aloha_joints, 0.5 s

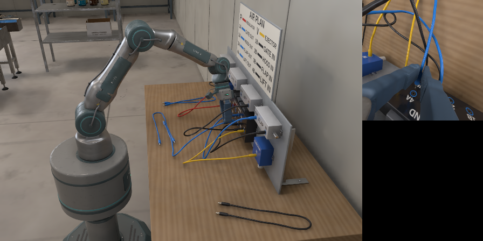R joints -15 30 92 -27 58 21, 626 62 915, 15 -36 -92, -12 92 -38, 8. Torso joints 50. Base. Camera 414 -1222 1663, 0 87 -50, 100 -1 -1
[-0.265, 0.517, 1.607, -0.471, 1.010, 0.372, 0.09, 0.050, 0.000, 0.000, 0.000]

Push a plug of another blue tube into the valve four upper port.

[-0.264, 0.536, 1.573, -0.469, 1.031, 0.368, 0.06, 0.050, 0.000, 0.000, 0.000]
